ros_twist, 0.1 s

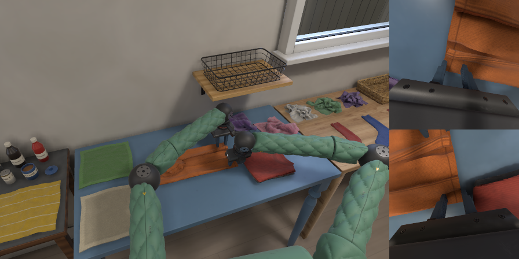R 684 -306 797, 31 -3 -95, -7 -100 0, 35. L 829 -311 797, 0 0 -100, 7 100 0, 34. Base. Camera -35 186 1714, 72 -29 -64, -38 -93 -1

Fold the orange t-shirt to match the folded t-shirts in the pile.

right_twist: {linear: {x: 0.003, y: 0.014, z: -0.003}, angular: {x: 0.00, y: 0.00, z: 0.00}}
right_gripper: {position: 0.029}
left_twist: {linear: {x: 0.000, y: 0.013, z: -0.001}, angular: {x: 0.00, y: 0.00, z: 0.00}}
left_gripper: {position: 0.029}
cmd_vel: {linear: {x: 0.000, y: 0.000}, angular: {z: 0.00}}
